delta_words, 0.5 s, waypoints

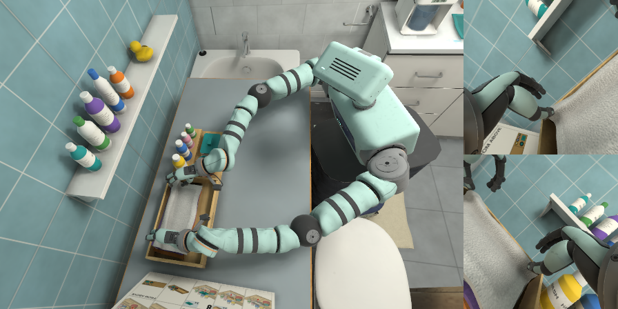R -289 799 344, -55 83 -8, -82 -55 -12, 30, tips 13 18 104, 18 60 105, 4 61 105. L -324 792 156, -55 83 5, 83 56 -8, 30, tips 13 -18 105, 18 -61 105, 4 -61 105. Base. Camera 1693, -10 86 49, 99 11 0

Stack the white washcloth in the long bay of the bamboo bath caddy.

R right 68 up 47 near 10 tipaway 2 tipright 11 open 1t500500500i500500500m500500500 L right 76 up 40 near 11 tipnear 1 tipright 11 close 1t500501500i500500500m500499500 B500500500
